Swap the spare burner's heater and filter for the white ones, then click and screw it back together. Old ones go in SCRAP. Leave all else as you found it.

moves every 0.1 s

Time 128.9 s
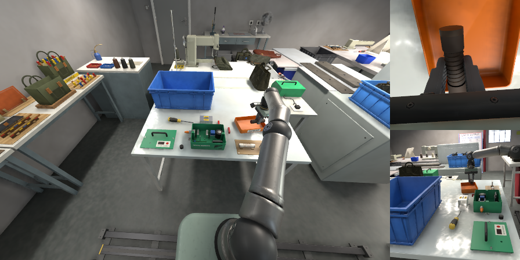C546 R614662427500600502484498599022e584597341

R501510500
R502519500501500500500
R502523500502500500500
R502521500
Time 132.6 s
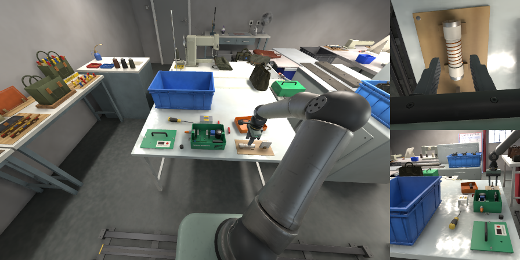C546 R585663381500600500504500600040e582548311

R501526499
R501524499
R500518500
R499511500
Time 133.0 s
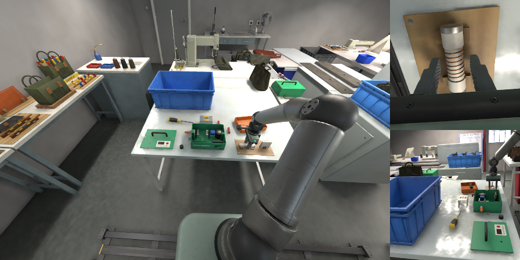C546 R586673381500600500504500600040e583553315

R500505500500500499460
R501502500
R500501500500500500500
hold
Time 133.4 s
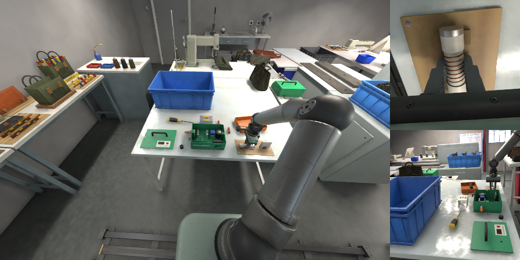C546 R586674381500600500504500600022e583553316

R500499500
R500493500
R500484500
R500471500
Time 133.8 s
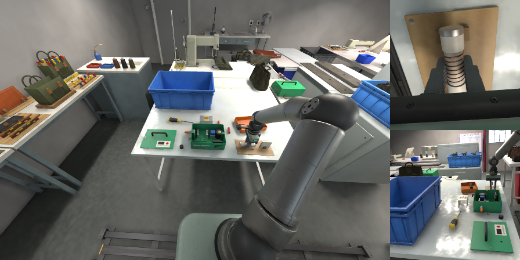C546 R586669381500600500504500600022e583551314

R497462501
R488463504
R478471508
R466480512
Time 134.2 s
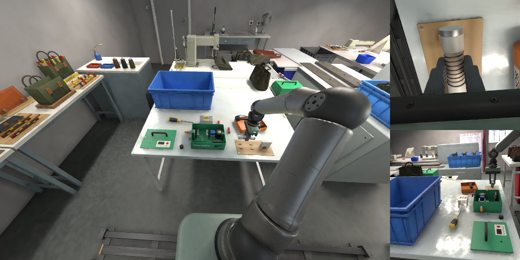C546 R579655383500600500504500600022e578545309

R458487514
R454492516
R454494516
R454496516
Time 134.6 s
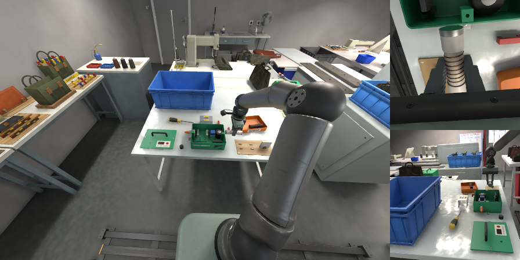C546 R558651390500600500504500600022e569544314

R453496516
R453497516
R454498516
R454498516
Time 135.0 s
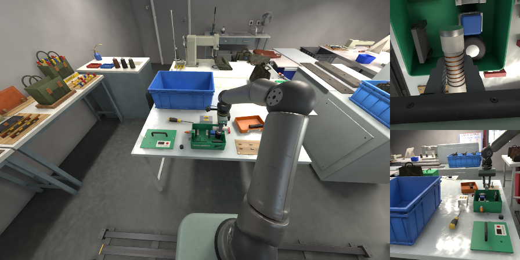C546 R538650397500600500504500600022e560547320

R453498516
R454499516e482512517
R457500515
R466508511
